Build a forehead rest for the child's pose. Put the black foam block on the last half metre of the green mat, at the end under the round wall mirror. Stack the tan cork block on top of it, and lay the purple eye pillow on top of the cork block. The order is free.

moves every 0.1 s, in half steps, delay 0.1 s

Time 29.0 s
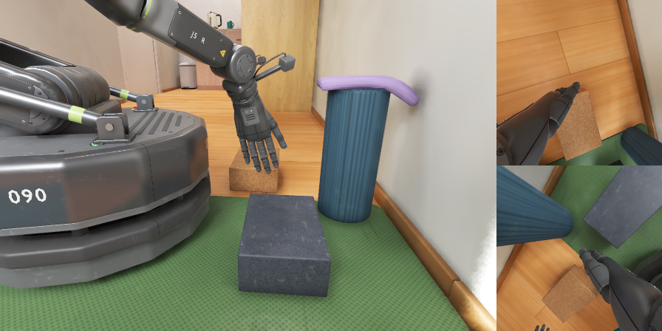C520 R509541431520536591518590460030t555604574i526643597m504653602r482645597l461622587e447468347 L510544492536550421487419443029t556396575i526360601m504346602r482355598l460375583e426454508

R474514574503500504500e501502565 L480516504504536488500i500501500
R474514570502500505500e511502555 L479520503504536488500i501497496
R479512556e522502538 L482518500503532490500
R484510541501500503500e526500524 L488512501502524492500
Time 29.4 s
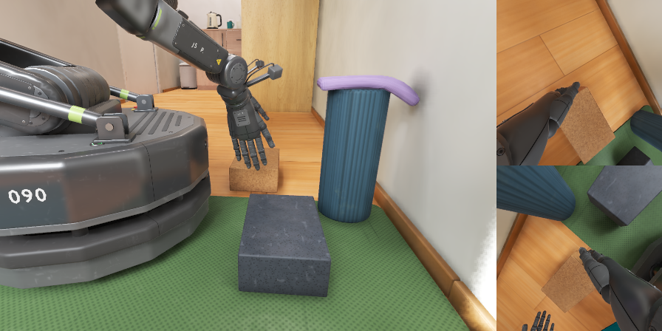C520 R505544444519535592516591462030t555604574i526643597m504653602r482645597l461622587e448468357 L506548493521549416469421446028t556396575i526361603m504346602r482355598l460375583e428454508

R488506528e520500514 L492506503503516495500
L495502502
L496500498500502500500i500501500
Li500497497
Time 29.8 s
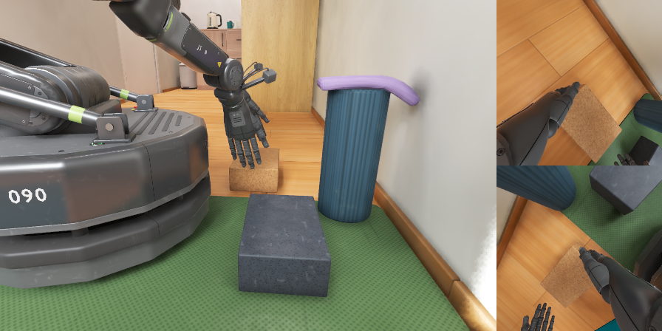C520 R502546451518535592515591462030t555604574i526643597m504653602r482645597l460622587e451468360 L504550493513549414460423450029t556396575i527359600m504346602r482355598l460375583e430455507

Li500501500
Li500496495
hold
hold
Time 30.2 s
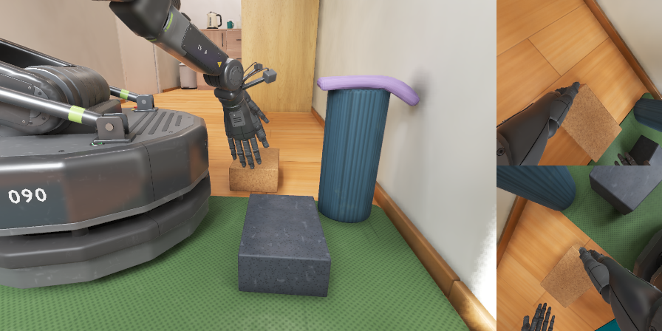C520 R502546451518535592515591462030t555604574i526643597m504653602r482645597l460622587e451468360 L504550493512549414460423450028t556396575i526360602m504346602r482355598l460375583e430455507

hold
R500516504e516500508 L500518496
R500538509e534500521 L499540488
R501550516e546498534 L498550481
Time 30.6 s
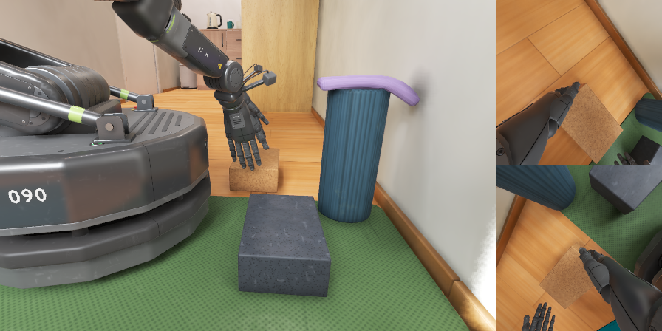C520 R502549451518535592515591462030t555604574i526643597m504653602r482645597l460622586e452468361 L504553492512549414460423451029t556396575i526360601m504346602r482355598l460375583e431456506

R503548521e547494545 L499546479
R504532524l500501498e541490547 L497532474
R504518529e535488546 L495518469
R505506531e528488543 L494506468
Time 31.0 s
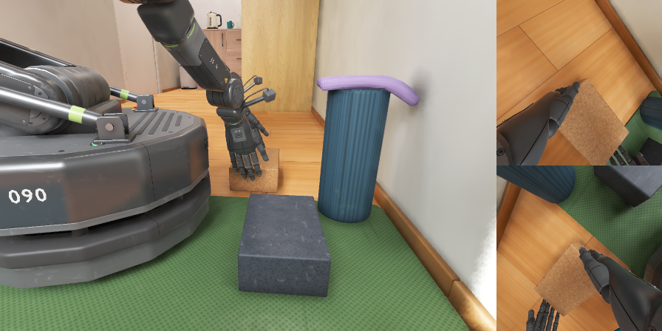C520 R503558456518535592515591462030t555604574i526643597m504653602r482645597l461622587e461467369 L504561487512549414460423451029t556396575i526359600m504346602r482355598l460375583e438460499

R502502528l499502497e520490537 L494502468i501498497
R501496521l499502497e511494523 L495500473m500500499r500499499l500501501
Ri500499501m500498503e507496513 L495498478i500503503
R501486512r500498502 L496492480i500504503m500501501r499500500
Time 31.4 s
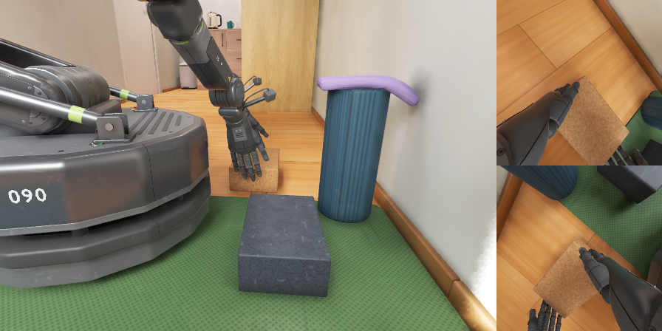C520 R503559459518539590514590459032t555604574i527645595m505655599r482646596l461622586e465465376 L503562485514552415459425448032t556396575i527355595m505345600r483353595l460374582e436461498

R502478510i500498502m500497504r500498503e504504484 L495482482r499501501
R501466512i500497504l499501498e504506470 L497470483i500504503r500502502l500503503
R502452514i501496505m500495505r500497504l499501498e506506465 L498460486i501502500m500502503r500503503l500503504
R501446516m500495506r501498503l499501498e509506464 L496456485i501504503l500504504
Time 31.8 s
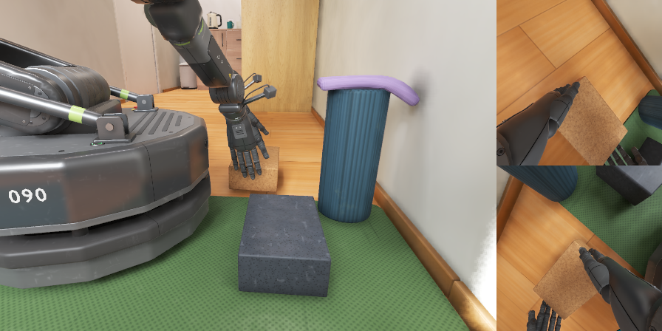C520 R503556458518539590514590458032t555604574i526646594m504656599r482647595l461623585e465466372 L503559485513551415460425448031t556396575i526356596m504346601r482354596l460376583e433460500

R501448516l499501498e512504470 L496458485i501503501m500501501r500503502l501504505
R501464516m500494507l499501497e510502485 L496472485495502502500i501502500r501502501l501504504
R501478516i501495505r500496504l498501497e504500497 Li501499497r501503502l501504504
Ri501495506r500496504l498501496e500498504 Li501498496r501502500
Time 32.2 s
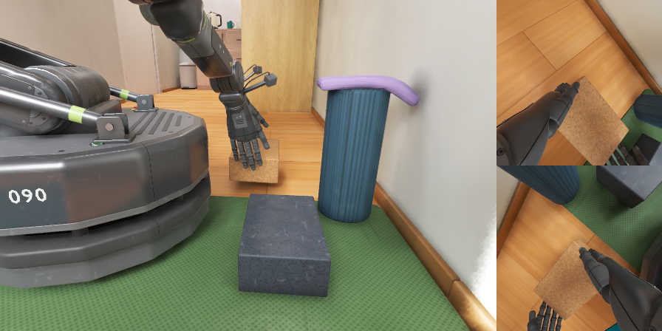C520 R503550458518539590514590458032t555604574i527646594m504656599r482647595l461623585e466467365 L503552485512552415460424448030t556396575i527357595m504346601r482354597l460377584e428457505

Ri501494506m500493508l498501496 L499496484i501501502r501502501l501504504
Ri500494507m501493508r500495505l498502494 Li500499500m501502502r501501499
Rm500492508l498503494 Li500502505r501502500
R498486517i500494506m500492508r500495505l500502497 Lr501502500
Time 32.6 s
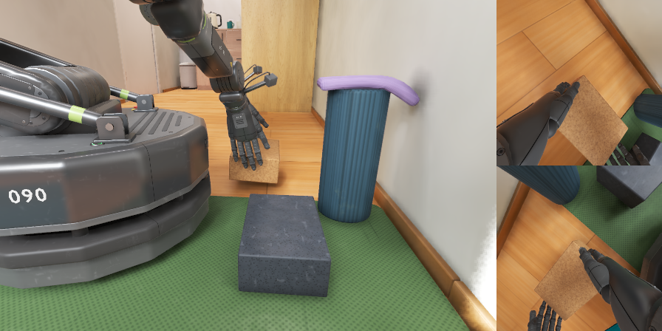C520 R504550458518539590514590459031t555604574i527644596m505655600r483646596l459625581e467467365 L503553484512551415460424449032t556396575i527354593m504345600r482354594l459376583e428456505

Ri500494506m500492508r500495505l501499503 Li499503505m501503504
R500482513r500495506l502497505 L500492482i499504505r501502502
R500468496m500492508r500494506l501496505 L501478462i500503504m502504505r501502503l502505506
R502452474i499494506m500492509l501498502 L502462438i500504505
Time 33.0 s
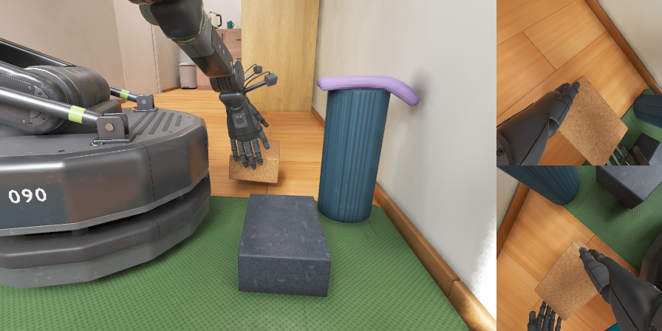C520 R504548457518539590514590458030t555604574i527643597m505654601r483645597l460623585e466468362 L503551483512551415460424448032t556396575i527354594m503345600r482355594l460376583e427456505

R504436451r500495505e465506422 L502444414m502504505r501502504l502506507
R507428436i499494506m500492509r500494506e444502419 L505436400i500505506
R508430426508500497500i499494506m500492508e449496419 L505436391491502500500m502505505r501502504l501506507
R511436420505500498500e460492420 L506440385488502501500i499505506m502504504r501503504l501506508
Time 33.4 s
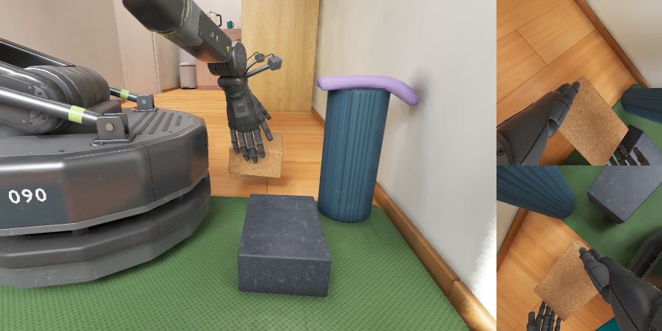C520 R505538441518540590514589457029t555604574i527643597m504653602r483644598l460623585e458468345 L505540468512552415460425448031t556396575i527355595m504346602r483355596l460376584e422455505

R511446416505500498500i499494507r500494506e455488429 L505450377486502502500i499505506r501504505l501507508
R512456412505498498500e459484430 L505458373487502500500m502504504r501503504
R511466410505498498500i499495506e480478423 L506468371487502500500
R512476408505500498500m500493508e497472416 L505478369487502500500m502504504r500503504l502505506
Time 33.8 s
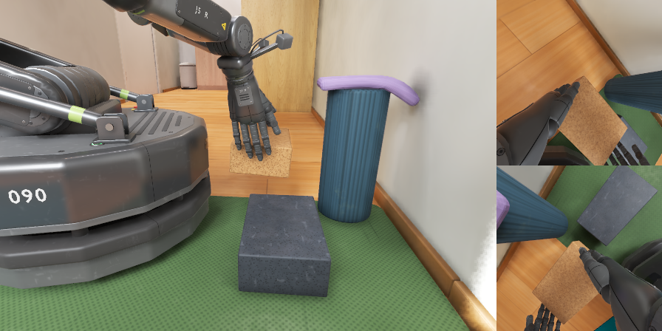C520 R507531422518544588514588454029t555604574i527643597m504653602r483644598l460623585e451466333 L506533449512549414460423451030t556396575i527356596m504347602r483355597l460378586e420458499

R511484407505500498500i499495505e505466413 L507484369487504500500r500502503
R511488405505500498500i499495505m500493507r500494507e511462416 L506488367486504502500m502504505l502506506
R510490404504498500500m500494507e512458417 L508490368487502500500l501505505
R511490407m500494506r499495507e515454420 L507492369488502501500m502504505r500501501e521520426
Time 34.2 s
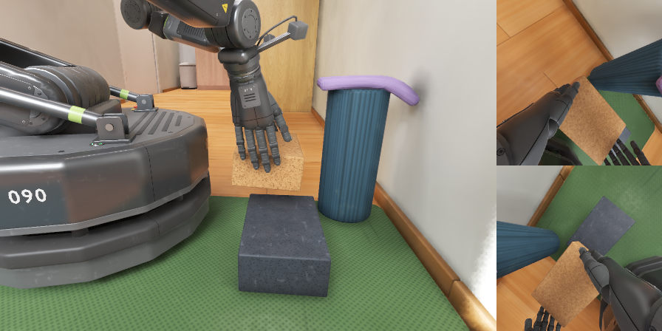C520 R510531396518548586513586450030t555604574i527643597m504653602r482645598l460623585e452457311 L508531423510545411460420455031t556396575i527356596m504346602r482355598l460378587e422465481

R511490407r499495506e517446421 L508492368l502506505e534516441
R509492406r500496505e519440425 L507494369491500500500l502505504e543512454
R509494406r500491509l500499501e524438429 L505496369r500502502l502504504e538510441
R511494411m501493507r500495505e530440439 L505498373l501505504e531508424
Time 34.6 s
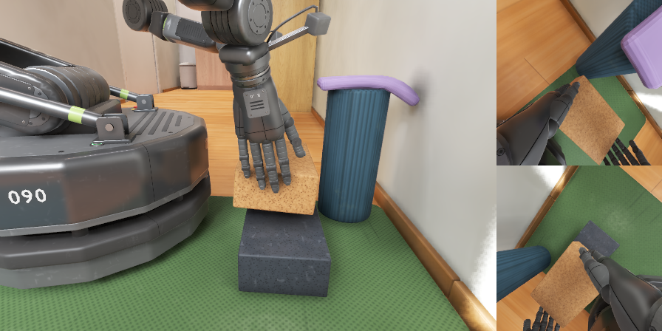C520 R512531373517548586513586450030t555604574i526644597m504653602r482645598l460623585e456445296 L511532400510545411460420455031t556396575i527356596m504346601r482355597l461378586e429468469

R509506424r500492508e531452455 L505506386i499505505l501505505
R508518444r500495505l500499501e532470476 L502520405r500503503l501505505e535502444
R504526475r500496504e527494495 L500528437l501504504e539502475
R503524504l500499502e518510509 L499526466i499506506e533500492
